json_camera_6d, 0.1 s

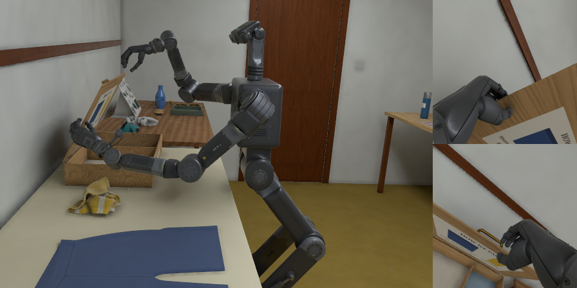R -402 -351 1997, -48 86 19, -87 -45 -17, 20, tips 15 29 124, 21 64 125, 4 64 126, -13 65 122, -27 67 109. L -534 -86 1752, -35 -54 77, 80 25 54, 14, tips 15 -32 124, 21 -61 126, 4 -61 125, -12 -62 121, -28 -64 109. Base. Camera 1447, 5 -97 -24
{"right": {"position": [-0.402, -0.351, 1.997], "rotation": [0.064, 0.246, -0.967, -0.875, -0.452, -0.173], "gripper": 0.020, "thumb": [0.015, 0.029, 0.124], "index": [0.021, 0.064, 0.125], "middle": [0.004, 0.064, 0.126], "ring": [-0.013, 0.065, 0.122], "little": [-0.027, 0.067, 0.109]}, "left": {"position": [-0.534, -0.086, 1.752], "rotation": [0.489, -0.801, -0.345, 0.800, 0.254, 0.543], "gripper": 0.014, "thumb": [0.015, -0.032, 0.124], "index": [0.021, -0.061, 0.126], "middle": [0.004, -0.061, 0.125], "ring": [-0.012, -0.062, 0.121], "little": [-0.028, -0.064, 0.109]}, "base": [0.000, 0.000, 0.000]}

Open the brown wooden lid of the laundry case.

{"right": {"position": [-0.399, -0.345, 2.003], "rotation": [0.063, 0.246, -0.967, -0.875, -0.452, -0.172], "gripper": 0.020, "thumb": [0.015, 0.030, 0.124], "index": [0.021, 0.064, 0.125], "middle": [0.004, 0.064, 0.126], "ring": [-0.013, 0.065, 0.122], "little": [-0.027, 0.067, 0.109]}, "left": {"position": [-0.540, -0.088, 1.751], "rotation": [0.466, -0.814, -0.348, 0.806, 0.228, 0.546], "gripper": 0.000, "thumb": [0.016, -0.036, 0.123], "index": [0.021, -0.061, 0.126], "middle": [0.004, -0.061, 0.125], "ring": [-0.012, -0.062, 0.121], "little": [-0.028, -0.064, 0.109]}, "base": [0.000, 0.000, 0.000]}
